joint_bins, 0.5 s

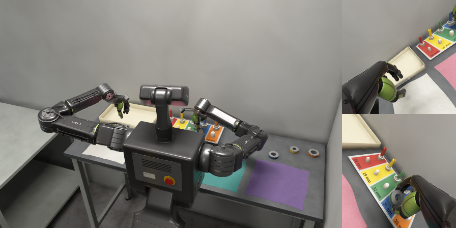R joints 71 20 -71 102 -135 82 -127, 502 23 75, -1 0 -100, 92 39 -1, 37, tips 14 20 124, 24 72 125, 6 72 125, -10 43 56, -22 42 51. L joints 47 104 -40 127 83 -58 33, 378 396 161, 0 0 -100, -100 1 0, 29, tips 15 -25 125, 24 -68 125, 6 -69 126, -10 -40 66, -21 -39 60. Torso joints 386. Base. Camera -885 -416 1172, 76 32 -57, 36 -93 -5

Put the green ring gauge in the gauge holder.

129 98 125 91 124 118 117 60 130 128 128 128 128 128 128 128 128 128 128 128 128 128 128 128 128 128 129 127 128 129 77 128 128 128 128 128 128 128 128 128 128 128 128 128 128 128 129 128 128 128
